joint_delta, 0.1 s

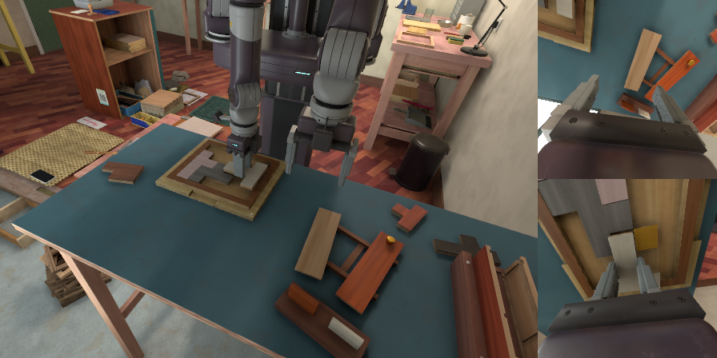R joints -30 52 17 112 -13 0 -40, 336 -32 867, -1 0 -100, -99 11 1, 34. L joints -2 26 30 85 0 38 2, 479 171 1023, 0 0 -100, 0 100 0, 94. Torso joints 816. Base. Camera 941 182 1372, -75 -17 -64, -28 96 8

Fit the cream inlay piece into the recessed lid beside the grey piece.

R498458577457497507505490 B500500500
